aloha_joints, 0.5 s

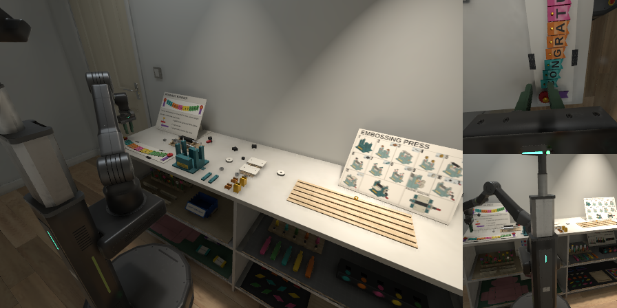R joints -57 56 51 0 72 147, 474 519 80, 0 0 -100, -100 1 0, 28. Torso joints 401. Base. Camera -317 -758 654, 75 44 -49, 51 -86 1
[-0.993, 0.984, 0.891, 0.005, 1.263, 2.572, 0.26, 0.401, 0.000, 0.000, 0.000]

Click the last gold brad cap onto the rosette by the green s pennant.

[-0.857, 0.785, 1.177, -0.003, 1.178, 2.439, 0.28, 0.401, 0.000, 0.000, 0.000]
